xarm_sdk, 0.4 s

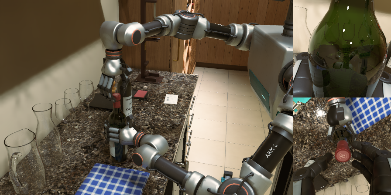R 674 67 303, 0 0 -100, 65 76 0, 39, tips 0 -29 145, 23 27 146, 0 28 146, -23 27 146. L 706 48 151, 82 -57 0, -57 -82 1, 22, tips 0 25 143, 23 -14 144, 0 -15 144, -23 -15 143. Base. Camera 493 1013 758, 6 -90 -44, -100 -7 0
right.set_servo_cartesian([674.3, 66.6, 302.9, 179.8, 0.0, 139.3])
right.set_gripper_position(261)
right.move_thumb(0.0, -28.9, 144.9)
right.move_index(23.0, 26.9, 146.5)
right.move_middle(0.0, 27.5, 146.4)
right.move_ring(-23.0, 26.9, 146.5)
left.set_servo_cartesian([706.4, 48.0, 150.9, 67.7, -89.6, 77.2])
left.set_gripper_position(149)
left.move_thumb(0.0, 24.9, 142.6)
left.move_index(23.0, -14.4, 143.5)
left.move_middle(0.0, -14.9, 143.7)
left.move_ring(-23.0, -14.8, 143.4)
base.move(0.0, 0.0, 0.0)

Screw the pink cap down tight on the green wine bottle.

right.set_servo_cartesian([679.7, 69.7, 302.5, 179.9, 0.1, 179.8])
right.set_gripper_position(263)
right.move_thumb(0.0, -29.0, 144.8)
right.move_index(23.0, 26.4, 146.0)
right.move_middle(0.0, 28.2, 146.5)
right.move_ring(-23.0, 26.4, 146.0)
left.set_servo_cartesian([706.0, 47.9, 151.6, 86.5, -89.7, 58.4])
left.set_gripper_position(46)
left.move_thumb(0.0, -2.8, 129.9)
left.move_index(23.0, -5.1, 141.1)
left.move_middle(0.0, -5.2, 140.9)
left.move_ring(-23.0, -4.7, 140.8)
